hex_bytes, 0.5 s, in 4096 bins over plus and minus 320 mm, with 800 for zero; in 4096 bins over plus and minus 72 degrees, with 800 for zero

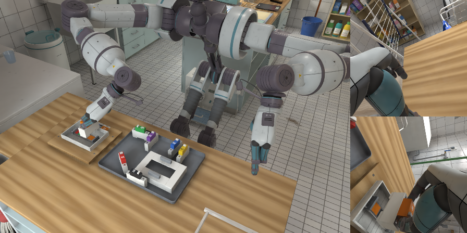R -348 718 860, -59 74 32, -48 0 -88, 22, tips 22 29 153, 22 88 154, 9 55 79. L 259 631 585, 1 100 1, 19 -1 98, 61, tips 21 -3 153, 21 -113 155, 9 -54 93. Camera 848, 1 63 78, 100 -1 0

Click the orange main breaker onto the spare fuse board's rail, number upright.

81380581F8057E0806F0A8008008008008008008008008008017FF8008008008007E5800800800800800800800800800
